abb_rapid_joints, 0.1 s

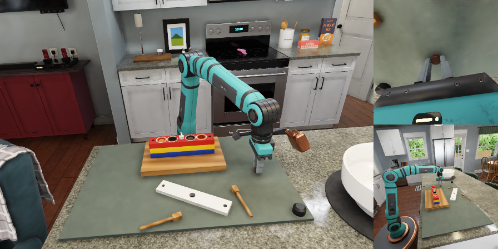R joints -39 10 89 0 81 -69, 607 439 32, 0 0 -100, -95 -30 0, 23. Base. Camera 1345 391 610, -84 -25 -48, -25 97 -5
MoveAbsJ [-38.8,9.9,88.8,0.0,80.8,-68.8], vmax, fine, tool0;
g_MoveTo 23.2;
Set_base [0.0,0.0,0.0];

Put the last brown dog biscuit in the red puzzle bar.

MoveAbsJ [-38.6,9.7,87.8,0.1,82.0,-69.0], vmax, fine, tool0;
g_MoveTo 22.4;
Set_base [-0.1,-0.1,0.0];
